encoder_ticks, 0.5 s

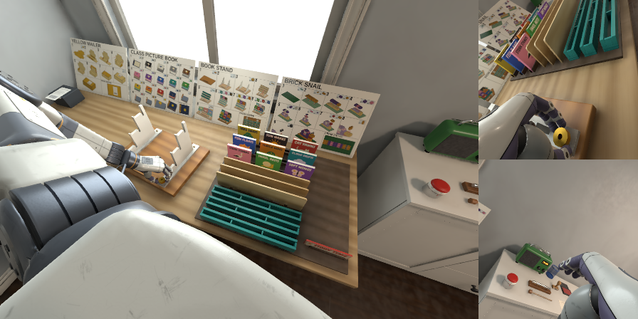R joints -28 64 31 130 36 -43 37, 501 -405 377, 53 0 -85, 85 0 53, 96, tips 15 -12 123, 21 106 124, 4 106 125, -13 107 122, -28 104 102. L joints -31 94 -42 83 27 32 35, 262 561 54, 0 -1 -100, -82 57 0, 26, tips 16 -27 124, 24 -67 125, 6 -68 125, -10 -40 65, -22 -39 58. Torso joints 805. Base. Head 37 52. Camera 110 44 749, 49 36 -79, 60 -80 0
1724,2780,2397,3530,2463,1560,2473,96,15,-12,123,21,106,124,4,106,125,-13,107,122,-28,104,102,1699,3114,1574,2998,2357,2417,2448,26,16,-27,124,24,-67,125,6,-68,125,-10,-40,65,-22,-39,58,805,0,0,2048,2464,2644

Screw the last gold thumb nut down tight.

1724,2781,2395,3528,2463,1562,2473,96,15,-12,123,21,106,124,4,106,125,-13,107,122,-28,104,102,1817,3004,1675,2862,1737,2669,2600,5,16,-43,120,23,-60,124,6,-61,123,-10,-41,61,-21,-40,55,805,0,0,2048,2463,2644
